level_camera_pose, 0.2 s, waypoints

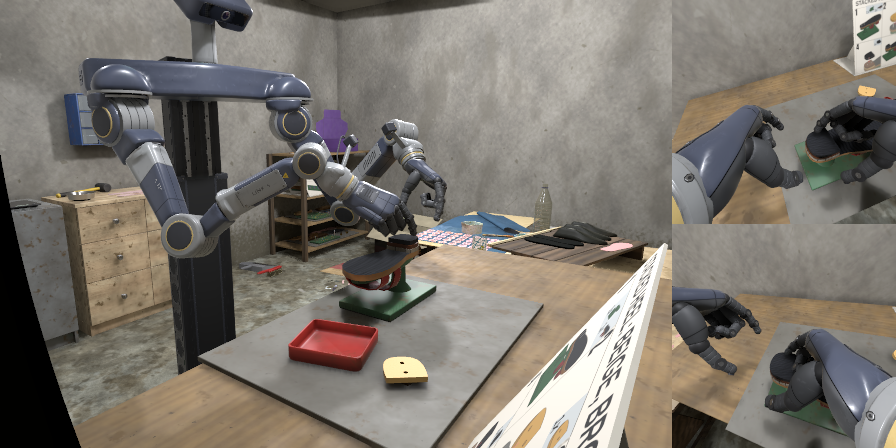R 126 209 943, 39 77 51, 80 0 -60, 50, tips 15 2 124, 14 91 125, 6 43 74, -10 40 66, -21 39 60. L 187 187 992, -29 88 -38, -80 0 61, 50, tips 15 -2 124, 15 -91 125, 6 -43 74, -10 -40 66, -21 -39 60. Base. Camera 361, 0 21 98, 100 1 0
R531552486539577551580500440050t500500500i500500500m500500500r500500500l500500500 L547547498471588462420500561050t500500500i500500500m500500500r500500500l500500500 B500500500

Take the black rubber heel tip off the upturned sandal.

R535551483539577551580500440050t500500501l500500501 L547547498471588462420500561051t500500501i500500501l500500501
